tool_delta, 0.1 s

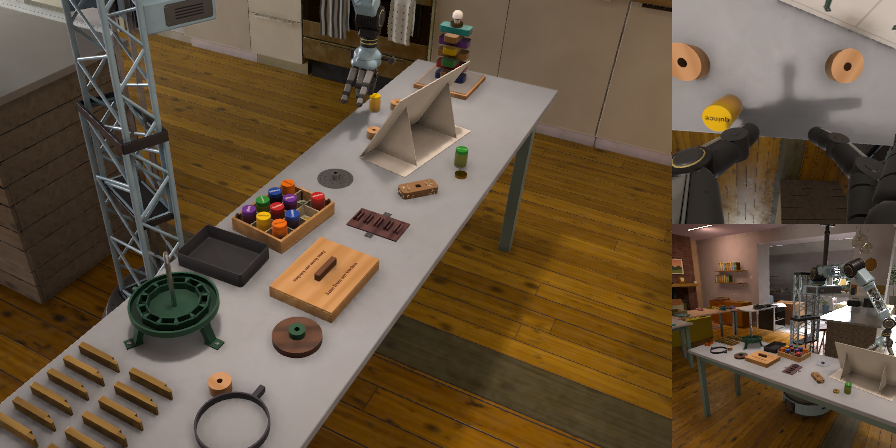R 118 1085 2282, -3 100 -6, -43 -6 -90, 57, tips 0 -42 176, 30 125 157, 0 39 178, -30 123 159. Base. Camera 1194, 1 59 81, 100 -1 0

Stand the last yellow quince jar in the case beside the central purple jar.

R502442501501500494501t500499500i500500500m500500500r500502498 B500500500
